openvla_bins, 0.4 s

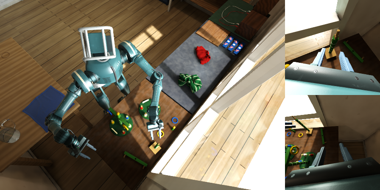R -305 345 925, 54 63 55, -50 77 -39, 46. L 98 300 1113, 12 93 35, -98 17 -11, 46. Base. Camera 1322, 4 -43 -90

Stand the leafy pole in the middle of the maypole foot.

128 128 128 128 128 128 106 133 161 135 126 127 128 106 128 128 128
